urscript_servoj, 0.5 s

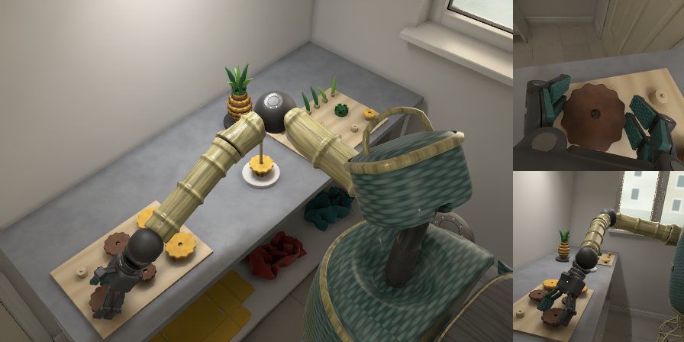R joints 100 1 73 102 -115 -40 51, 616 395 831, 25 59 -76, 91 -41 -2, 91. Torso joints 532. Base. Camera -132 499 1997, 51 -45 -73, -66 -75 -1
servoj([1.7432, 0.0229, 1.2654, 1.7790, -2.0063, -0.6924, 0.8943])
rq_move(48)
set_torso([0.532])
set_base([0.000, 0.000, 0.0000])

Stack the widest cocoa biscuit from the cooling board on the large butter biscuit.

servoj([1.8144, 0.1499, 1.2855, 1.8898, -1.9481, -0.7095, 0.8775])
rq_move(52)
set_base([0.000, 0.000, -0.0004])
